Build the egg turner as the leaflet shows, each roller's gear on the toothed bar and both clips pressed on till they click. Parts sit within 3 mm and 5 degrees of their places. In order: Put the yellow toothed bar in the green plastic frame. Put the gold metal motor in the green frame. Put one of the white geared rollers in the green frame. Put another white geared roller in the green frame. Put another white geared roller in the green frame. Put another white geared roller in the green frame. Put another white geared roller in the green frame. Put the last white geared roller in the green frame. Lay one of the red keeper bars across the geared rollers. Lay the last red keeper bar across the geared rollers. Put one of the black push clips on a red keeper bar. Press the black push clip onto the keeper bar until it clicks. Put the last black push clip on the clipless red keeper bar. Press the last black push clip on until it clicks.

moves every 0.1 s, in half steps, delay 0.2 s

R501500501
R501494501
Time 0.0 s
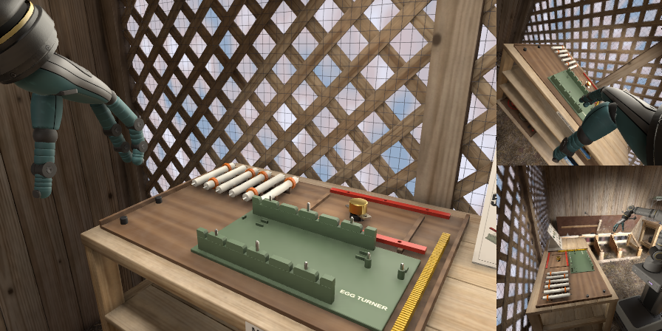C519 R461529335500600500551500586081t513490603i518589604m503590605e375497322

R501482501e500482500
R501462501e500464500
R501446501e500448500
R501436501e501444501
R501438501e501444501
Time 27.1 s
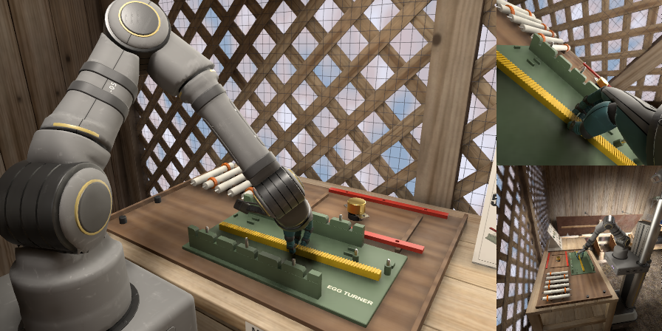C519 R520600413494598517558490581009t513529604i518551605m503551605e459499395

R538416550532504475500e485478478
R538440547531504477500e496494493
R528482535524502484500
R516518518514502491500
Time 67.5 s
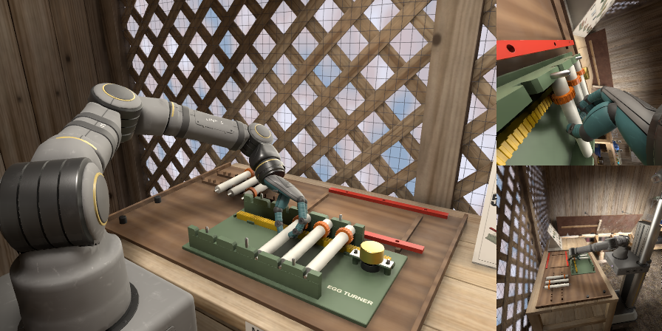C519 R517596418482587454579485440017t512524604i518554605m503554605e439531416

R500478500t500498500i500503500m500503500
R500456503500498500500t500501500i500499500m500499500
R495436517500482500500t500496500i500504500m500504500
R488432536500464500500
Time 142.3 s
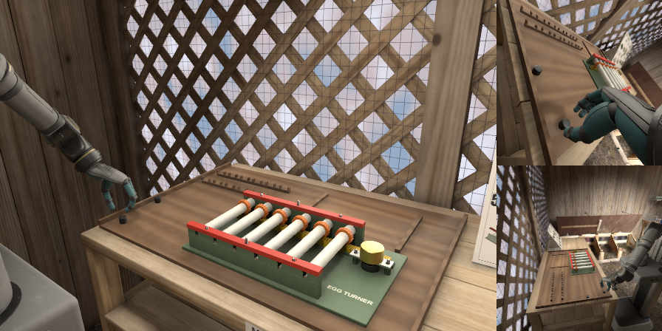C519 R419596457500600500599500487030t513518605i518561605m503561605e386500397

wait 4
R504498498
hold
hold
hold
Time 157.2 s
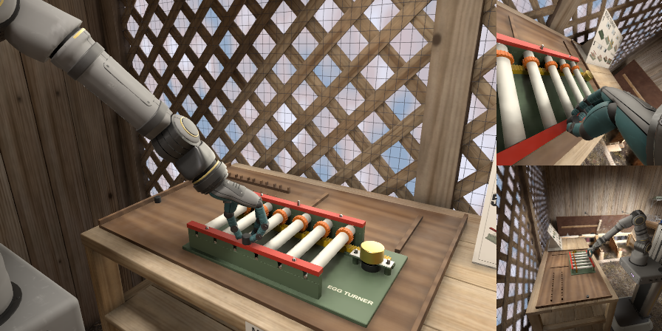C519 R496586402501600503599499487014t513526604i518552606m503553605e415487379

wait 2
R501502499i500498499m500500499
Rt500497500i500502499m500503500
R501500499t500494500i500506499m500506500
R500494500t500493500i500507500
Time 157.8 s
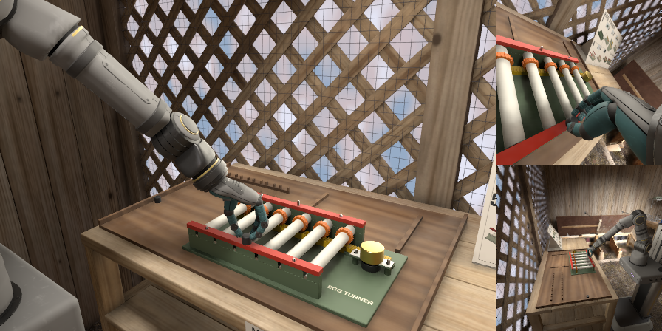C519 R496586402501600503599499487013t513527604i518552606m503553605e415487379

R500476500m500504500
R497458506
R484442526500498500500t500498500i500503500m500502500
R464440552500494500500i500502500
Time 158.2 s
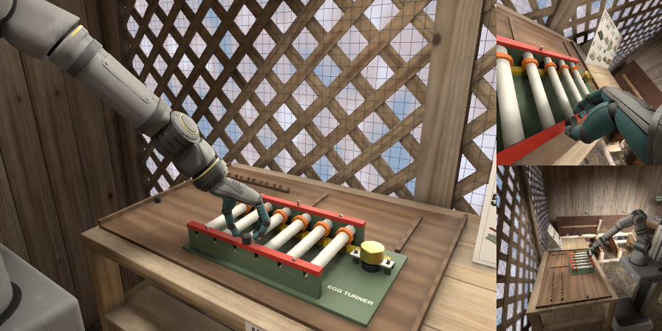C519 R496585402501600503599499487025t513520604i518558605m503558605e415486378

R438462585500490500500
R420490606499488501500
R409512621499486501500
R406520626499484501500e474514547
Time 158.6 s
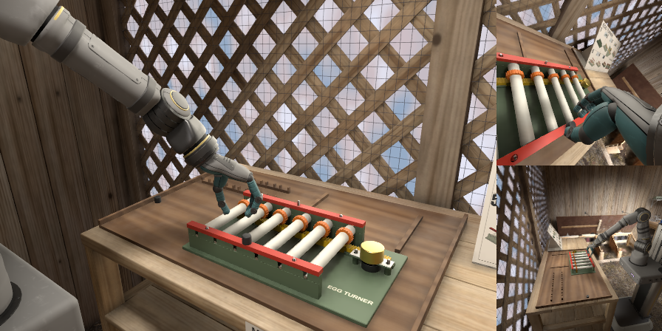C519 R491576409502600503599499490029t513519604i518560605m503560605e412483372

R406522626500480500500e473518551
R406522626500476500500e473522551
R406522626500468500500e477522547
R406520626500462503500e481524546
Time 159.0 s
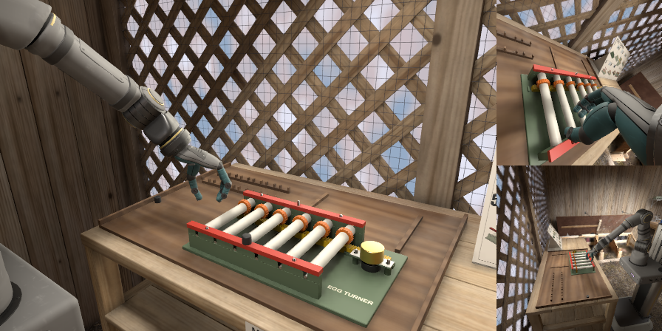C519 R475578430501600502600499499029t513518604i518560605m503560605e408485378

R406520626499452501500
R408520625499446501500
R406522626499438501500
R408522625499436501500
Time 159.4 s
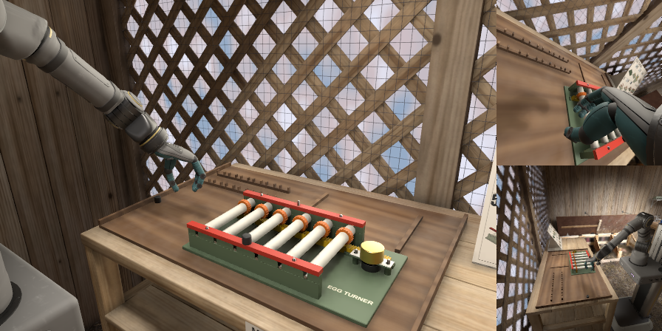C519 R459582451500600501598499520029t513518604i518560605m503560605e404489387

R409524624500436500500
R416528613500438500500e502542547
R437542586501452501500
R462554555501470501500
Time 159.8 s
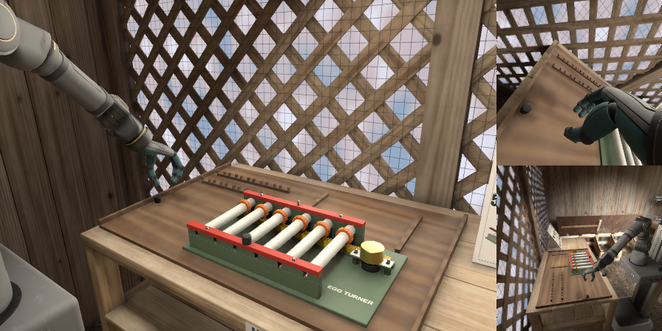C519 R443586473500600500585500553029t513518604i518560605m503560605e404495394

R484552526501486501500
R496540510
hold
hold
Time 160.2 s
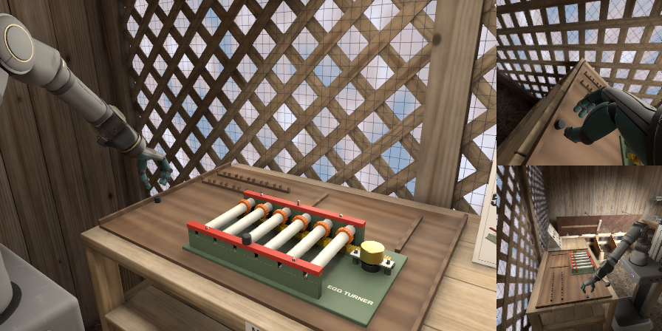C519 R434594484500600499571501570029t513518604i518560605m503560605e404502401

R503502497
hold
hold
R501498499
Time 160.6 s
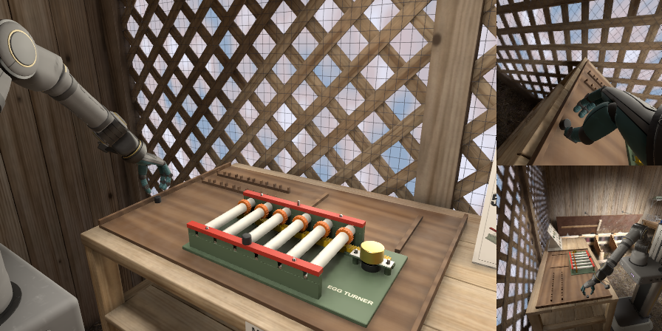C519 R434596485499600500571500571029t513518604i518560605m503560605e404503402

hold
hold
R501498499
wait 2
R503510500
R504522498
R504528498501500499500
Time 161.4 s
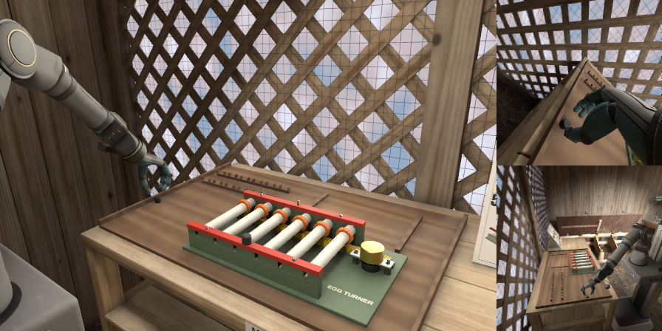C519 R434596484500600500571500571029t513518604i518560605m503560605e404503402

R503526500t500502500i500497500m500497500
R501520499t500504500i500495500m500495500
R501514499t500504500m500495500
Rt500504500i500495500m500495500
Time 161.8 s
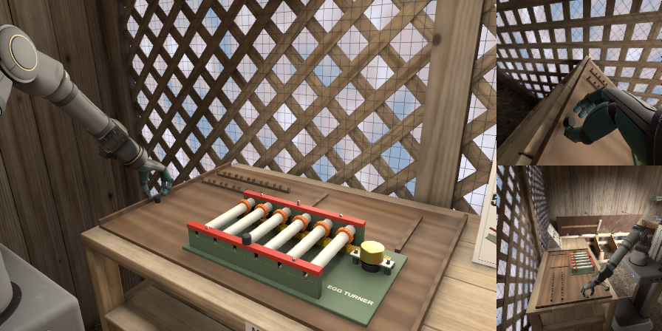C519 R434601485500600500571500571027t513519604i518559605m503559605e403505404

Rt500503500i500495500m500495500
Rt500503500i500495500m500495500
R503500500t500503500i500495500m500495500
Rt500504500i500495500m500495500
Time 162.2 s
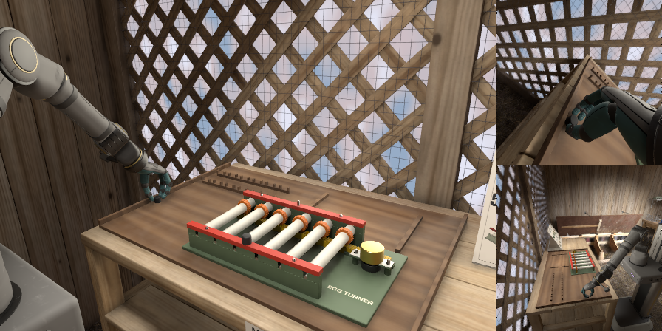C519 R434602484500600500571500571016t513524604i518553605m503552605e402506404

Rt500499500i499500500m500495500
Rt500501500i500498500m500499500
Rt500506498i500495498m500499499
Rt501509498i500494498
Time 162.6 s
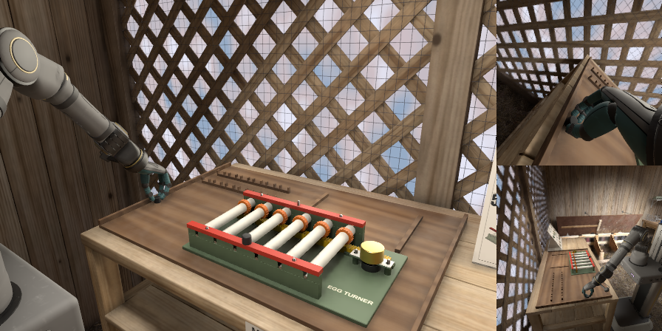C519 R435602485500600500571500571013t513523605i518551606m503548606e403506405

Rt500507498i499496498
R501500499
hold
Ri500495499
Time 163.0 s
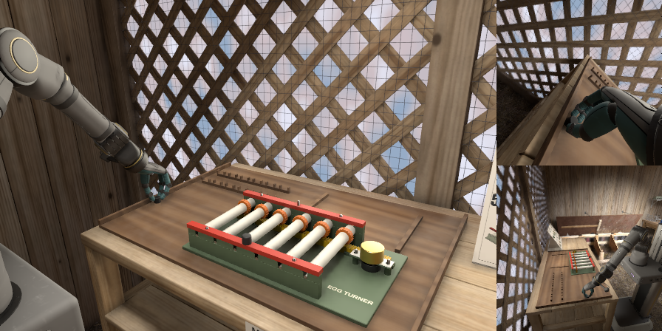C519 R435602485500600500571500571012t513525604i518550605m503548605e403506405

R501500499
Rt501507499
Rm500498499
hold
R501490499
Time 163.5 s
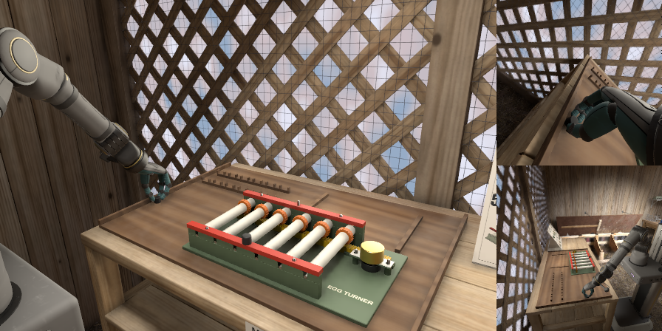C519 R435602484500600500571499571012t513525604i518550606m503548605e402506405

R501470499t501507498i499494498
R515448493500504500500
R542428479500510500500e516462469
R577430463499520499500t501508498i500494498
R606442447499530499500
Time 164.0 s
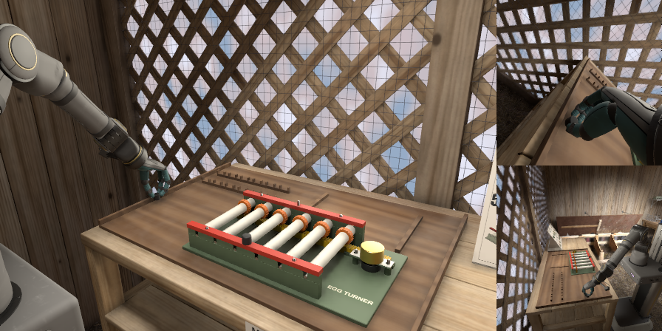C519 R435599484500600500571499570011t513525604i518550606m503548605e403504403

R629458438499536499500
R639466431499540499500
R641470431499540499500e541492484
R641470431499540499500e546496483
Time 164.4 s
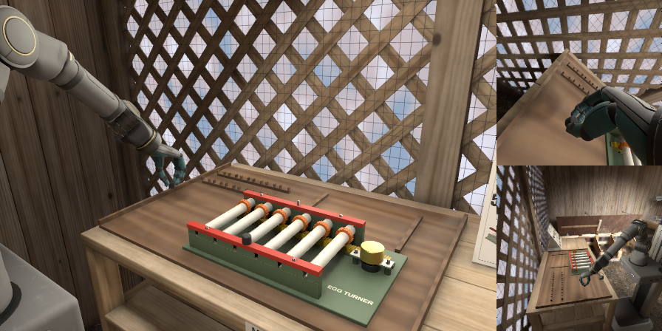C519 R450588477501600500581499559011t513525604i518550606m503548605e408498397

R641472431499540499500
R641472431499540499500
R640472429497540500500
R640470429496540499500
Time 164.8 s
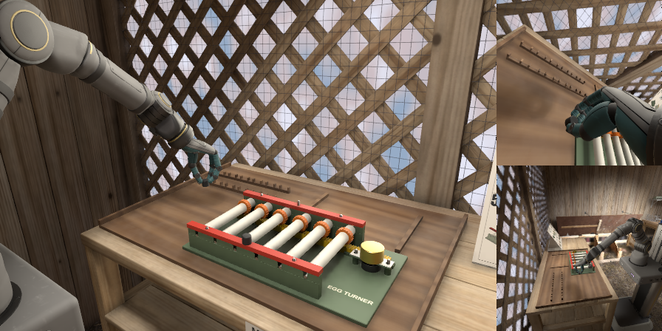C519 R474583465501600499592499539011t513525604i518550606m503548605e416497394

R639470431499540499500e570524484
R640470432499540499500e575532486
R640472432499540499500e578542486
R636478434499538499500e576556490
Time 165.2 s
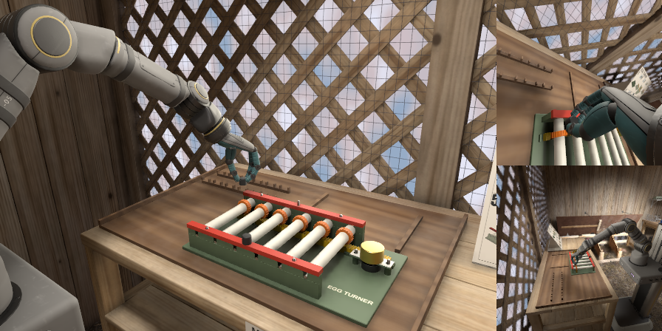C519 R497579454501600497599499516011t513525604i518550606m503548605e426500392

R613498442499532499500e565560496
R581526459499524499500e548556502
R545542476
R520542491
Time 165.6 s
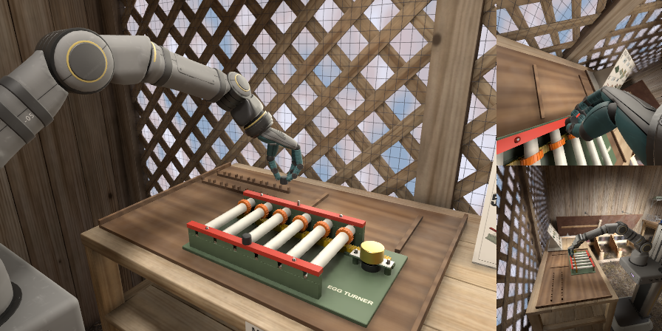C519 R520575443501600496600499494011t513525604i518550606m503548605e439509390

R507528496
R501514499
hold
hold
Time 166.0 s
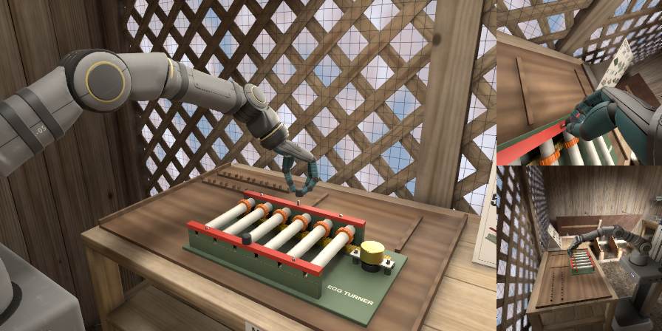C519 R526581440501600495599499488011t513525604i518550606m503548605e443514391

R500500500
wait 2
R500506497504502501500
R498512496509502503500
R498516496509502503500
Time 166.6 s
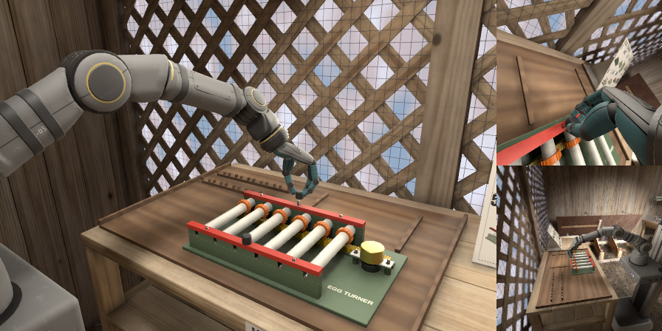C519 R526582440501600495599499488011t513525604i518550606m503548605e443515391

R499516499e507498490
R499514499
R500512500
hold
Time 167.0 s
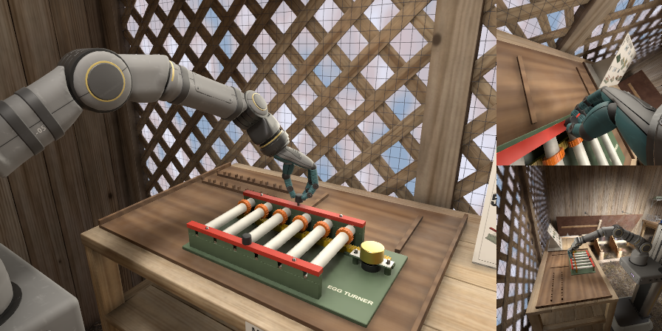C519 R526585439500600499599500487011t513525604i518550606m503548605e444514390

hold
hold
Rt500506498i499496498
R500502500t500502500i500499500m500499500
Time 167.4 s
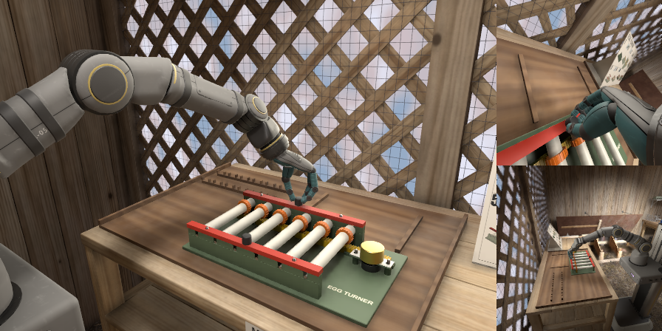C519 R525586439500600500599500487011t513525604i518549606m503548605e444514390

R500500500t500499500i500501500m500501500
R500496500t500499500i500501500m500502500
R500490500t500498500i500502500m500502500
R501482499t500498500i500503500m500503500
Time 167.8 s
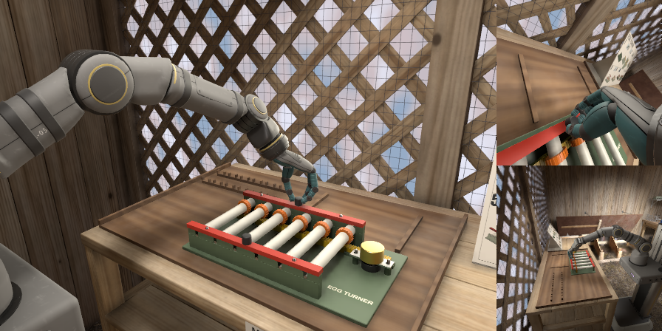C519 R525586440500600499599500487014t512523605i518551606m503549605e444515390

R506478497t500497500i500503500m500504500
R510478496501500501500t500499500i500504500m500505500
R518488495t500501500
R524498492
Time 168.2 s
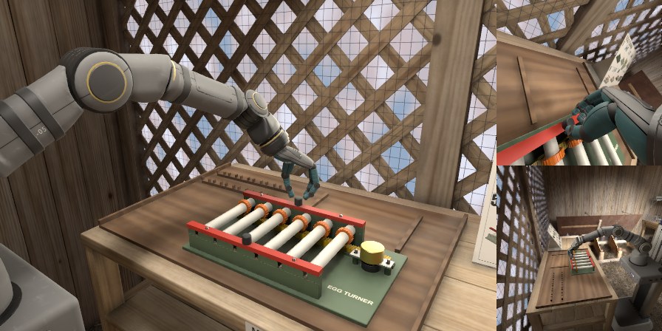C519 R526583439500600499599500487020t512521605i518554606m503553605e444514389

R521508495
R511512497
R504516498
R501516499
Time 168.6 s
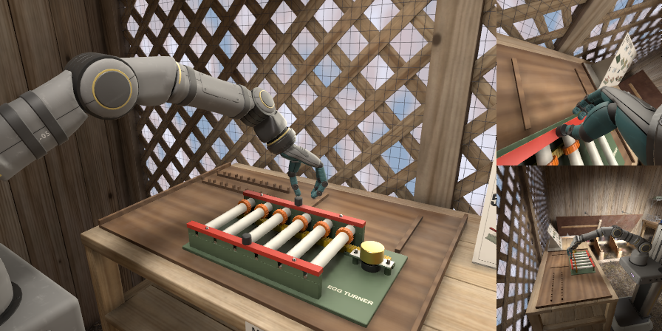C519 R529583439499600500599501487021t512522605i518556606m503556605e446516389

R501518499
R501522499
R501526499
R501528499
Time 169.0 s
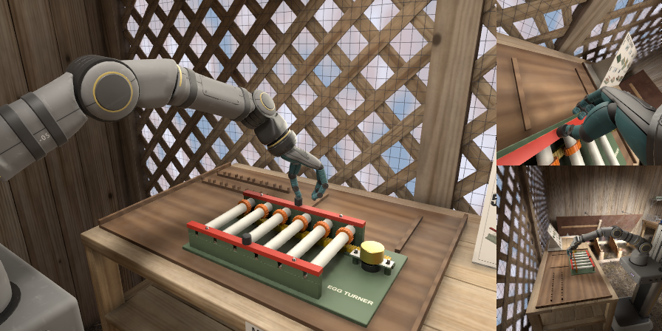C519 R529584439499600501599501487021t512522604i518556606m503556605e447517389

Rt500501500
R503526500
hold
hold
Rt501501501
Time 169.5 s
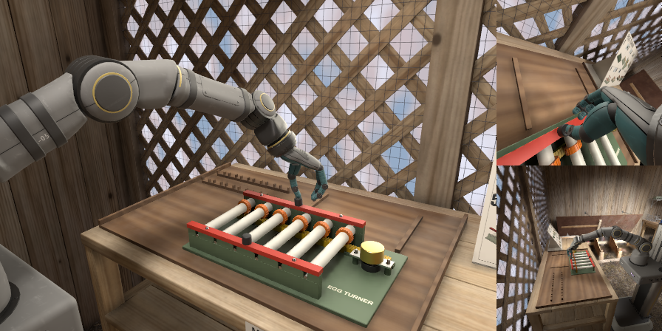C519 R529584439499600501599501488021t512522604i518556606m503556605e447517389

hold
R503520500
R501510499
R501502499
R500492500
R492492503
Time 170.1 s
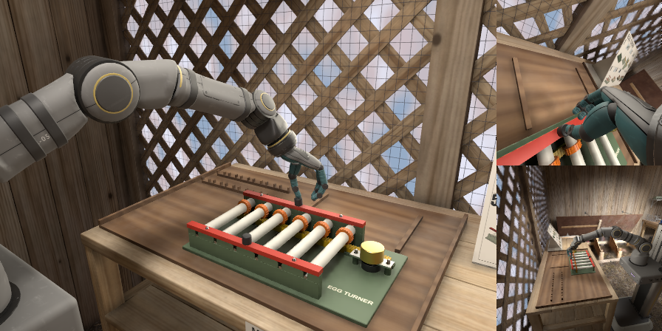C519 R529584439498600501599502487021t513523605i518556606m503556605e447517389

R480494506
R476504505
R480516503t500499500
R490520502t500502500i500497500m501498500
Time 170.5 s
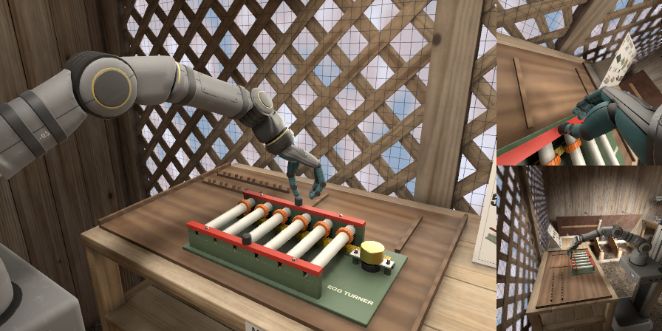C519 R527583439499600500599501487020t513523605i518556606m503556605e446515388

R497518500
R500510500
R501506499
Rt499502499
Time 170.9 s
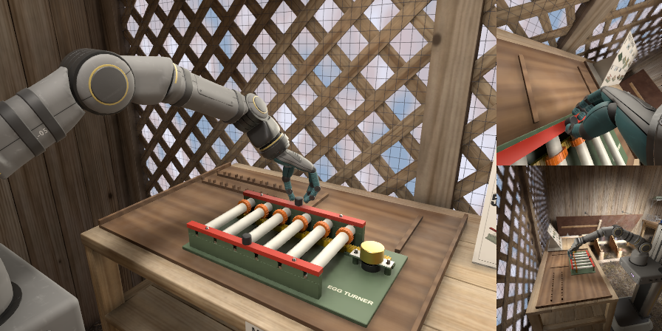C519 R525586440499600500599501487017t513524605i518554606m504554605e445514389

Ri500496500m500497500
Ri500494500m500495500
Rt500501500i500494500m500495500
Ri500498499m500495500
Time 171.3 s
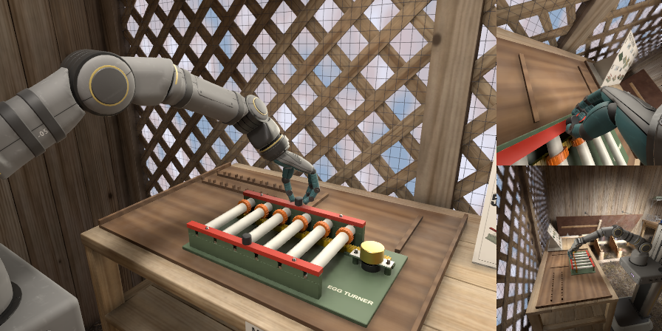C519 R525587439499600500599501487015t513524605i518551606m504552605e445515389

R500500500m500495500
Rt500503499i500496499m500500499
hold
R500496500
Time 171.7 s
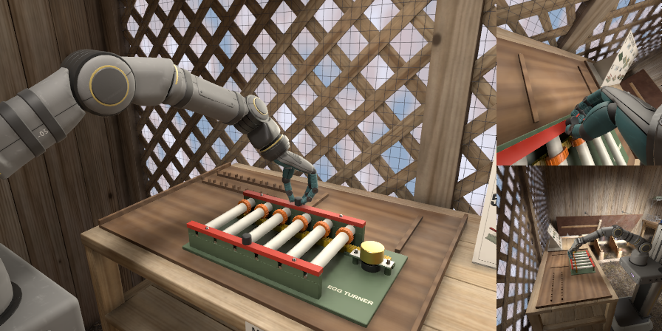C519 R526587439499600500599501487013t512523605i518549605m504547606e445515389

R500492500i499497499
R500490500
R501490499
hold
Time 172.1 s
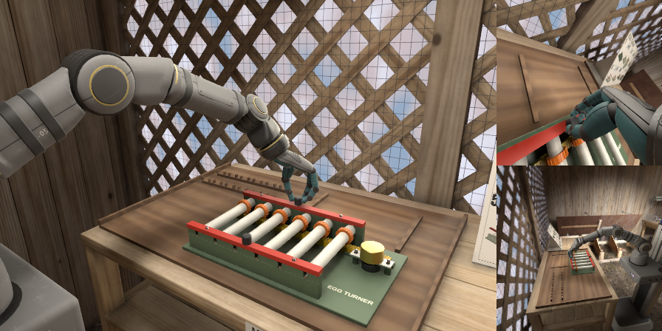C519 R526586440499600500599501487013t512523605i518549606m504549605e445514389

hold
hold
R499492499t501505499
R499484499499500499500t501508499i500495499m500499500
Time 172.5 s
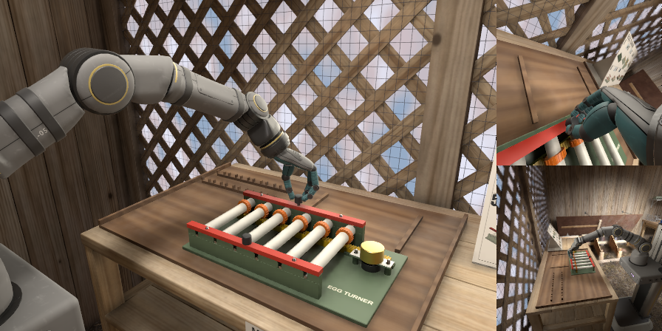C519 R526585439499600500599501487013t512523605i518549606m504549605e445514389

R499480499t501509498i500494498m500498500
R499484501
Ri499493498
Ri499494498
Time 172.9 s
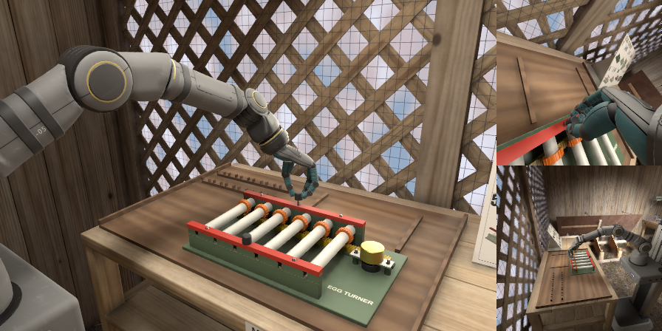C519 R525583439500600499599500487012t512524605i518548606m504549605e445513389

hold
R501498499m500498499
Rt501508498
hold
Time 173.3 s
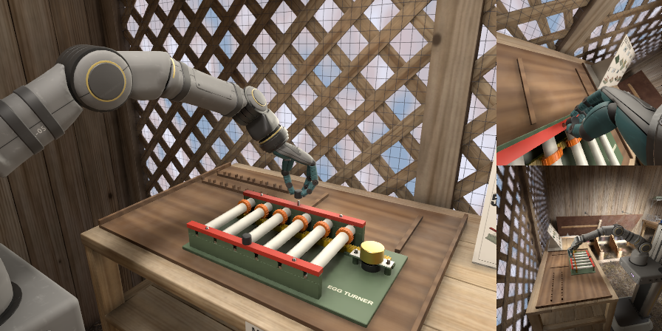C519 R525582440500600499599500487012t512524604i518548606m504549605e444513389

hold
R500506500506498500500
R499512501510498498500
R499518501510498498500
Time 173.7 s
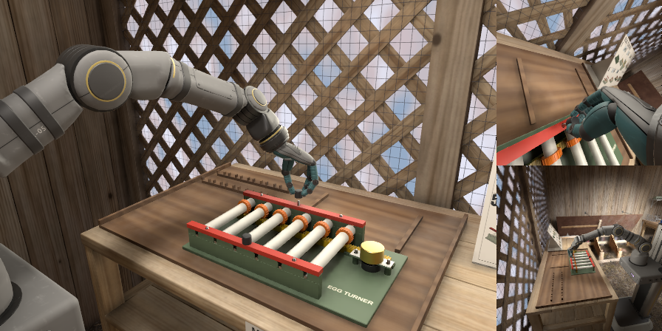C519 R525582439500600500599500487012t512524604i518548606m504549605e444513388

R499518501t501509498m500498499
R500516500503500500500i500493498
R501512499
hold
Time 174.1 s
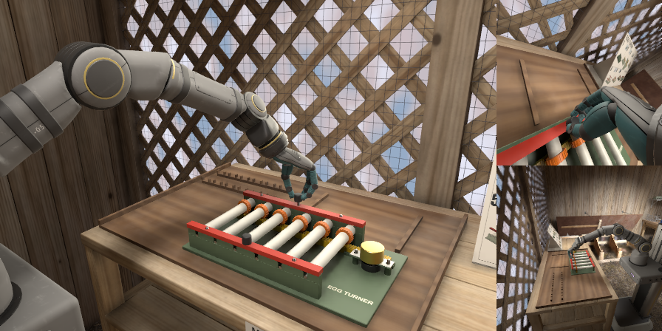C519 R525585440500600504599500488011t512524604i518548606m504549605e444512388

hold
R500500500
hold
hold
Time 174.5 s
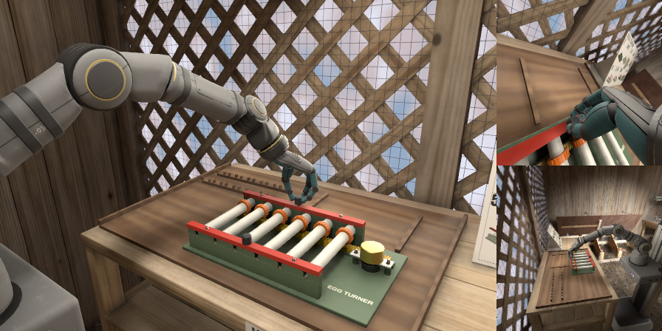C519 R525586440500600505599500488011t512525605i519548606m504549605e445512388

hold
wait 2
R499498499
Rt501506498i499495498
hold
